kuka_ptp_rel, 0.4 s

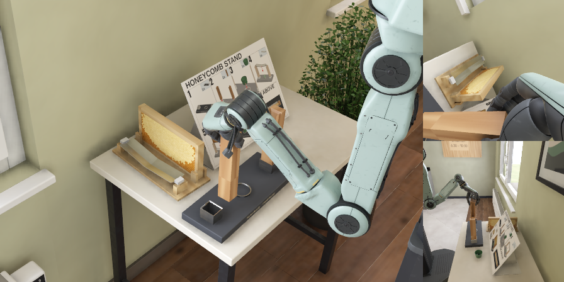R joints -8 -5 137 -36 -99 -12, 455 -87 273, -12 -53 -84, 99 -16 -5, 36, tips 20 30 148, 30 85 150, 8 86 149, -13 52 67. Torso joints 735. Base. Camera -91 1030 1233, 37 -69 -61, -86 -51 5

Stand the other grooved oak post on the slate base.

PTP_REL {A1 -11.54, A2 1.08, A3 -3.67, A4 -7.37, A5 -1.00, A6 7.70}
GRIP(21.5)
